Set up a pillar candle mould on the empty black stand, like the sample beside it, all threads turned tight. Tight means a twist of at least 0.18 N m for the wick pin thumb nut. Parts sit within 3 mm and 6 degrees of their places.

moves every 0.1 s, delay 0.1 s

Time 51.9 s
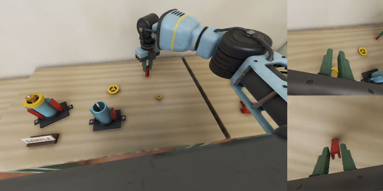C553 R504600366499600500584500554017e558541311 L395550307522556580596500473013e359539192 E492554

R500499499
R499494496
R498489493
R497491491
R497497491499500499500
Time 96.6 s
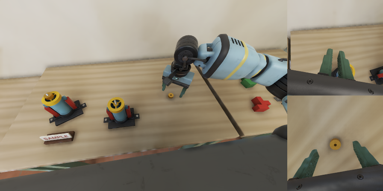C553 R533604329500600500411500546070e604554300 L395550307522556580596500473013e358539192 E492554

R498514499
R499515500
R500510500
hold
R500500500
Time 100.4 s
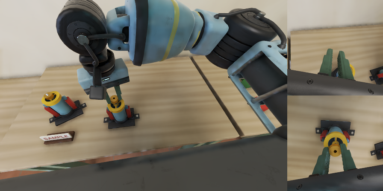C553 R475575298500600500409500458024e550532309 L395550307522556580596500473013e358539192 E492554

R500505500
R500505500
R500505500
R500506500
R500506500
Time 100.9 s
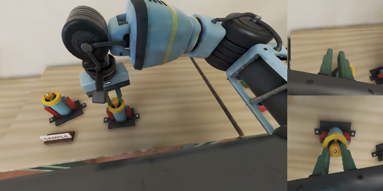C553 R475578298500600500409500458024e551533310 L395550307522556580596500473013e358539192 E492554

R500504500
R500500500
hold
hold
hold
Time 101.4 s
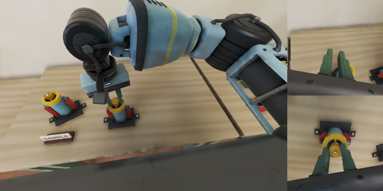C553 R475578298500600500409500458024e551534310 L395550307522556580596500473013e358539192 E492554

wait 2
R500500501500512500500
R500501501500527500500
R500501501501540500500
R500501501501550499500
R500502501500554499500
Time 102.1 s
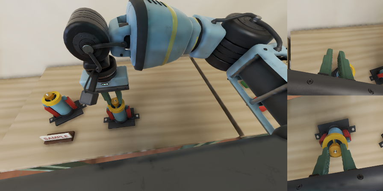C553 R475578298500600500400500503024e551533310 L395550307522556580596500473013e358539192 E492554

R500501500500554500500
R500501500501554500500
R500501500501555500500e501491499
R500501500501555500500
R500501500501555500500
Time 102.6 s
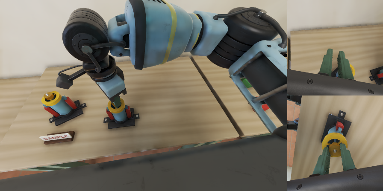C553 R475578298500600500451500587023e551529309 L395550307522556580596500473013e358539192 E492554

R500502500501555500500
R500502501501555500500
R500502501501555500500
R500502501501555500500
R500502501501555500500
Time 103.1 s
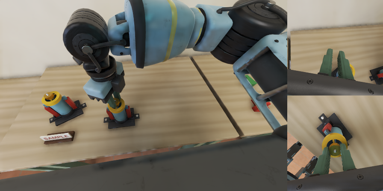C553 R475578298500600500550500587023e551527309 L395550307522556580596500473013e358539192 E492554

R500502501501555500500e499490498
R500502501501555499500
R500502501501556499500
R501502501501555499500
R501502501501555499500
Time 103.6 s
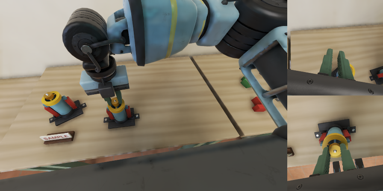C553 R475578298500600499600500501023e551522308 L395550307522556580596500473013e359539192 E492554

R501502501501555499500
R501502501501554499500
R501502501501550499500e499487496
R501502501501543499500
R501502501500526499500
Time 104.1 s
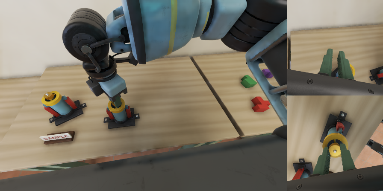C553 R475578298500600500557500418023e551516306 L395550307522556580596500473013e359539192 E492554

hold
hold
hold
R500500500500500500500
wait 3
R501501500500486500514
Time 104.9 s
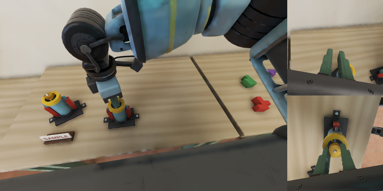C553 R475578298500600499544500410023e551516306 L395550307522556580596500473013e359539192 E492554

R501502500500471500500
R501501500500457500500
R500500500500446500500
R500500500500442500500
R499500500500441500500
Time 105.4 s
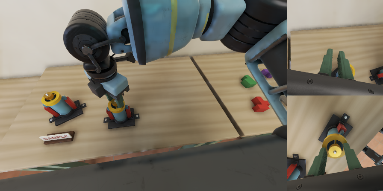C553 R475579298500600500592500461037e551521307 L395550307522556580596500473013e358539192 E492554

R500500500499441500500
R500500500499440500500
R500500500500441500500
R499500500500441500500e500505501
R500501500499441500500
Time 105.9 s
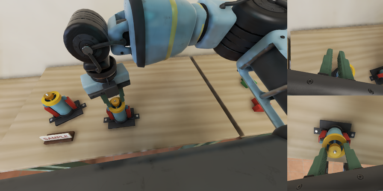C553 R475579298500600500576500565037e551526309 L395550307522556580596500473013e358539192 E492554

R500500500499441500500
R500500500500441500500
R500500500500441500500
R499500499499441500500
R500500500499441500500
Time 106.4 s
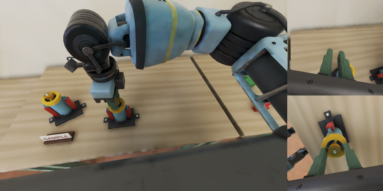C553 R475579298500600500475500597037e551530309 L395550307522556580596500473013e358539192 E492554

R500500500500441500500
R500500500500440500500e499502500
R500500500499441500500
R500500500499441500500
R500501500499441500500
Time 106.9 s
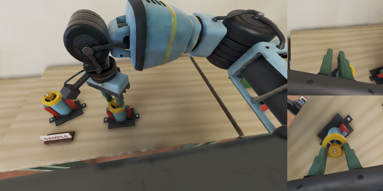C553 R475579298500600500402500521037e551533310 L395550307522556580596500473013e358539192 E492554

R500500500500441500500
R500500500500441500500
R500500500500442500500
R500500500499446500500
R500500500500453500500
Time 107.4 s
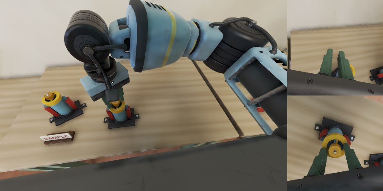C553 R475579298500600500437500422037e550536310 L395550307522556580596500473013e358539192 E492554

R500500500500472500500
R500500500500490500500
hold
hold
R500501500500513500479
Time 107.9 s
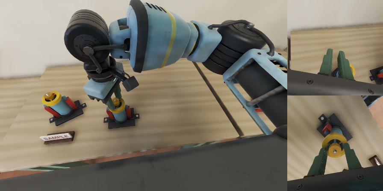C553 R475579298500600500468500405037e550536310 L395550307522556580596500473013e358539192 E492554

R500501500500527500500
R501501500500541500500e501494500
R501501499500550500500
R500501499500554499500
R500501500500554499500
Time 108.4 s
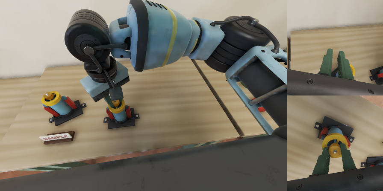C553 R476579298499600500416499446024e551534310 L395549307522556580596500473013e359539192 E492554

R500501500501555500500
R501501500501555500500
R500501500500555500500
R500501500500555500500
R500501500500555500500
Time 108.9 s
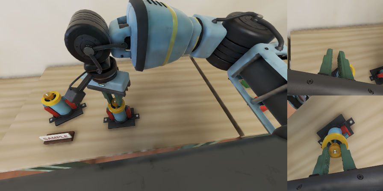C553 R475579298500600500410500544024e551532309 L395549307522556580596500473013e358539192 E492554

R500501500501555500500e500492499
R500501500501554500500
R500501500500555500500
R500501500500555500500
R500501500501555500500
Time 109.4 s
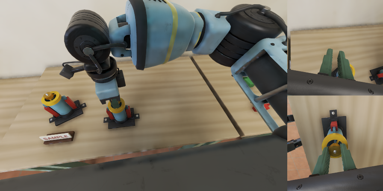C553 R476579298500600500493500600024e551529309 L395549307522556580596500473013e358539192 E492554

R500501500501555500500
R500501500500555500500e499490498
R500501500500554500500
R500501500501555499500
R500501501501556499500
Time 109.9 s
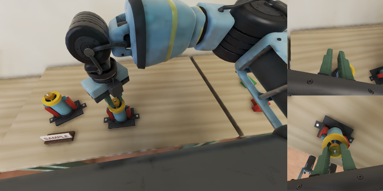C553 R475580298500600500582500558024e551525309 L395550307522556580596500473013e358539192 E492554

R500501501501555500500
R500501501500555500490
R501501500500555500500
R501501500501555499500
R501501500500554499500e500489497
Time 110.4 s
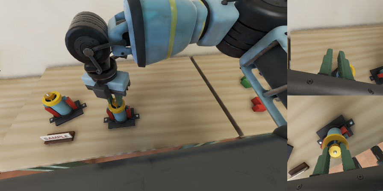C553 R475579298500600500591500459023e551521308 L395550307522556580596500473013e359539192 E492554

R501501500500550500500
R501501500501543499500
R500501500500526499500
R500501500500510500500
hold
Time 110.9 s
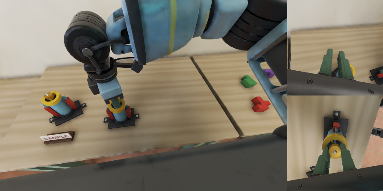C553 R475579298500600500542500409023e551517306 L395550307522556580596500473013e359539192 E492554

hold
R500501500500485500514
R500501500500470500500
R500500500500456500500
R500499500500446500500
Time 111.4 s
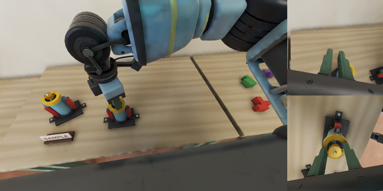C553 R475579298500600500566500425037e551519307 L395550307522556580596500473013e358539192 E492554

R500499500499442500500
R500500500499442500500
R499500501500442500500
R500500500500440500500
R499500499500440500500
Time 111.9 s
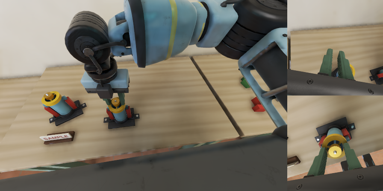C553 R475579298500600500597500524037e551525308 L395550307522556580596500473013e358539192 E492554

R500500500500441500500e500505501
R500500500499441500500
R500500500499441500500
R500500500499441500500
R500500500500441500500
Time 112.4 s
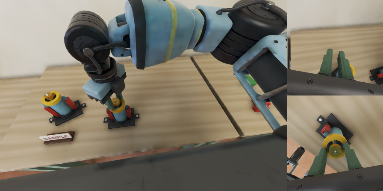C553 R476579298500600500521500598037e551529309 L395550307522556580596500473013e358539192 E492554

R500500500500441500500
R500500500499441500500
R499500500499442500500e499502500
R500500500500441500500
R500500500500441500500
